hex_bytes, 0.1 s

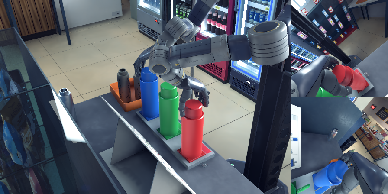R -20 621 1102, -1 100 0, -95 0 33, 83, tips 7 -3 123, 25 94 125, 6 97 126, -12 90 122, -27 90 109. L 130 615 843, 0 100 1, -91 0 -42, 82, tips 25 0 124, 19 -99 125, 3 -95 125, -12 -91 122, -27 -89 109. Base. Camera 844, -3 55 83, 100 6 0

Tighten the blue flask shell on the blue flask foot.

7F881A71C7FD8027261EE81081D8047F97E28017FF7E47FB8008008007F181A7FA76280A7598047FE7EC0297F27DE80580781A805804824801800800800800800800800800800
